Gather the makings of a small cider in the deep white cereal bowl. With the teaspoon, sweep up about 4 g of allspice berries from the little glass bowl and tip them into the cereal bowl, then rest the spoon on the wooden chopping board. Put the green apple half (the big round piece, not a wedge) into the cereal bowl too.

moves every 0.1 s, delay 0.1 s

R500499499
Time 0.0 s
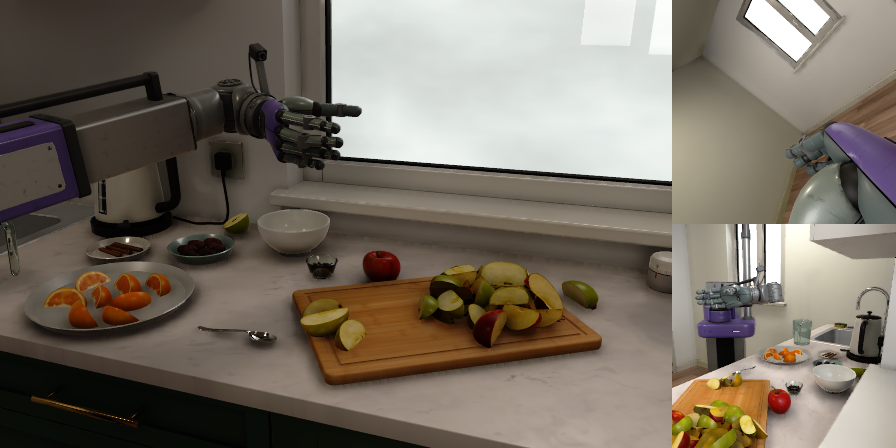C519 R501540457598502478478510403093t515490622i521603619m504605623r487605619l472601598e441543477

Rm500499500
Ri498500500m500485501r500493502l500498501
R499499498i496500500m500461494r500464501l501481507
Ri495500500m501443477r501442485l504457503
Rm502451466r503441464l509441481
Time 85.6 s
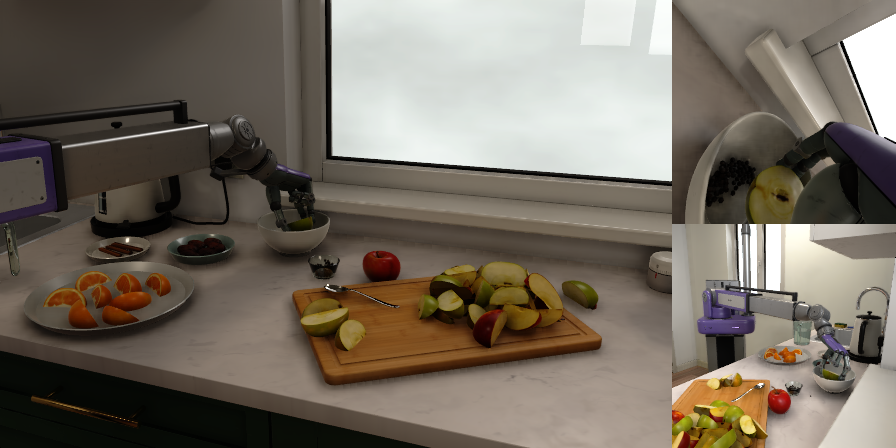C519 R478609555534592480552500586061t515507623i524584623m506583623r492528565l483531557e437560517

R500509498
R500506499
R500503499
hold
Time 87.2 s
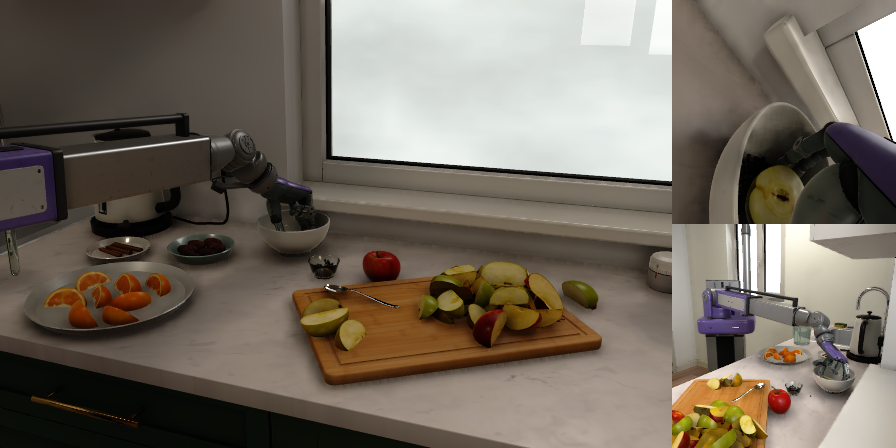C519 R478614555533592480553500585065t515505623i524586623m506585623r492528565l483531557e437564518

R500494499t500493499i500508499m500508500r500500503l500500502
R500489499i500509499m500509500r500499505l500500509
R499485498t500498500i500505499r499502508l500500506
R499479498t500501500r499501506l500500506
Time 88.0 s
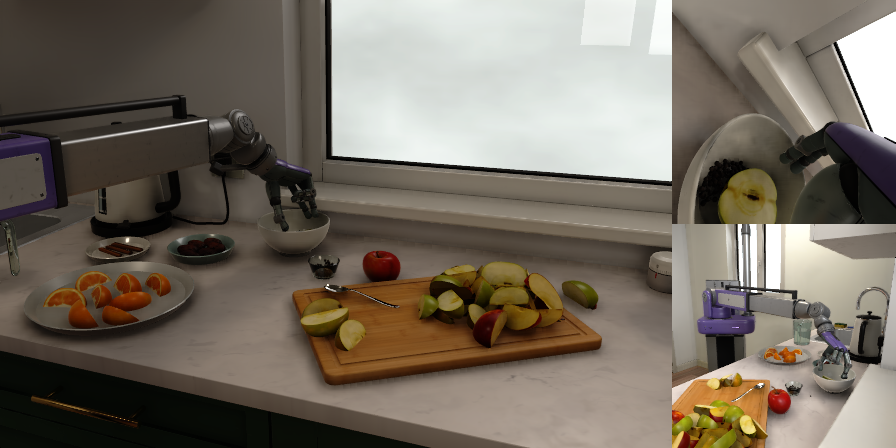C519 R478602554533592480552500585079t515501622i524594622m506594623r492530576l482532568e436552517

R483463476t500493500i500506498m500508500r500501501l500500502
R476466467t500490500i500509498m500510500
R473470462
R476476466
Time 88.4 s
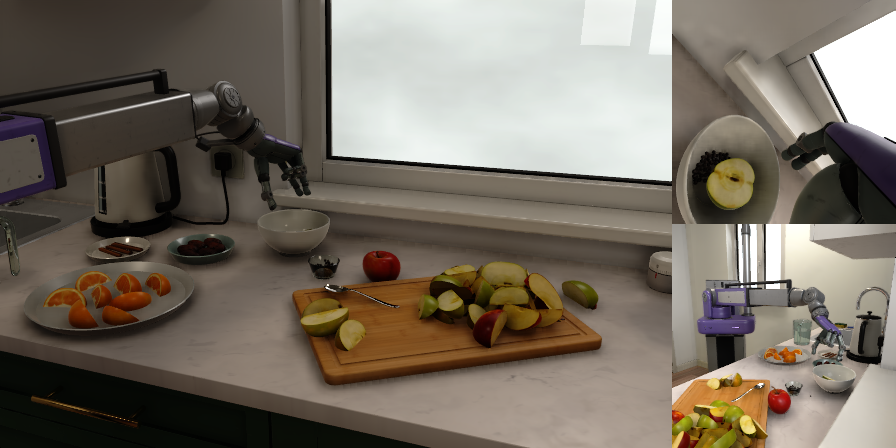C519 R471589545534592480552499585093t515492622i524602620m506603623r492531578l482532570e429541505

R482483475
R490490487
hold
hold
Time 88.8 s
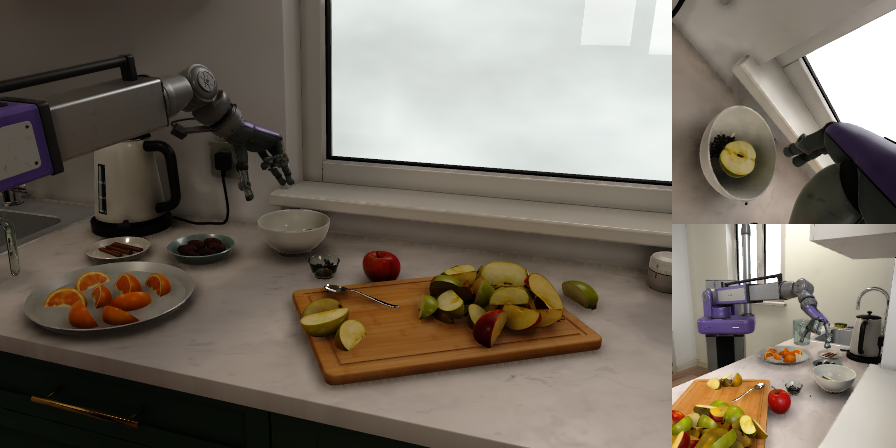C519 R465583537534592480552499585093t515490622i524604619m506605623r492531578l482532570e424538499

R500499499
hold
hold
hold
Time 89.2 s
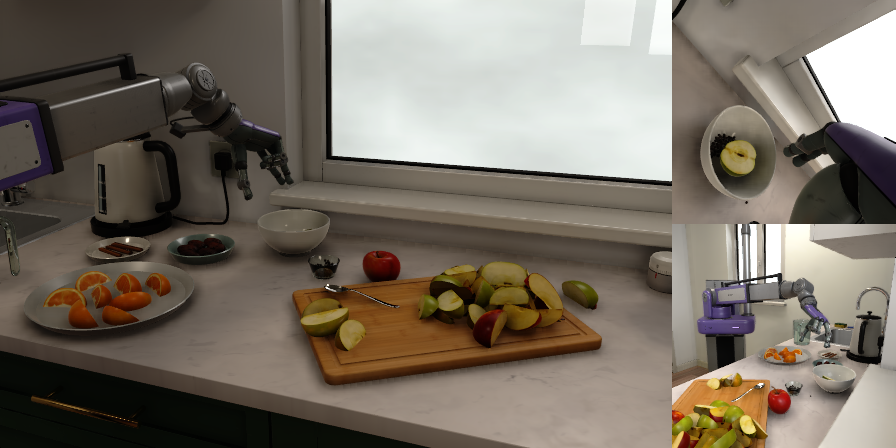C519 R465583537533592480553500585093t515490622i524604619m506605623r492531578l482532570e424538499

hold
hold
hold
hold
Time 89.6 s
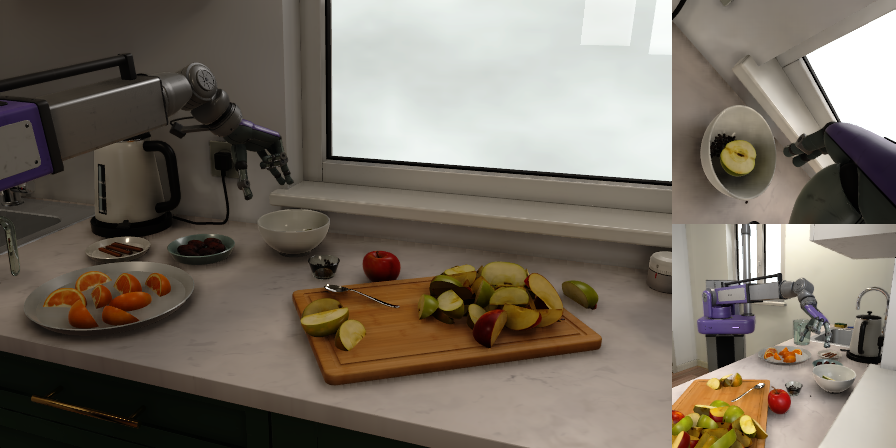C519 R465583537533592480553500585093t515490622i524604619m506605623r492531578l482532570e424538499

hold
hold
hold
hold
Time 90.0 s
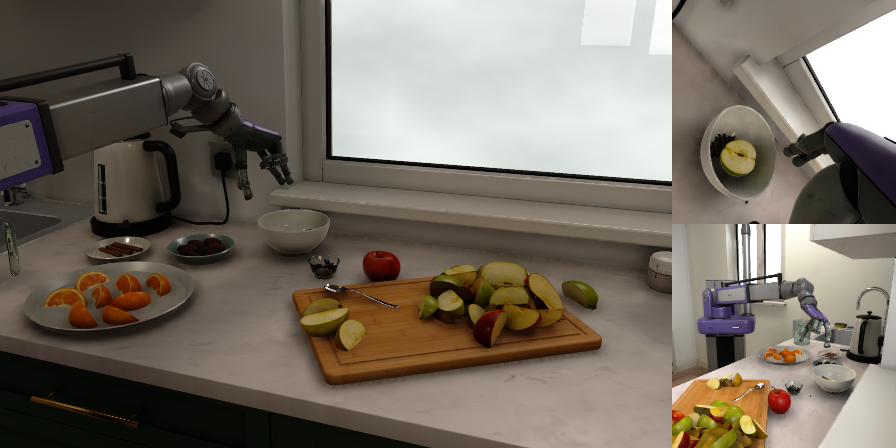C519 R465583537533592480553500585093t515490622i524604619m506605623r492531578l482532570e424538499

done
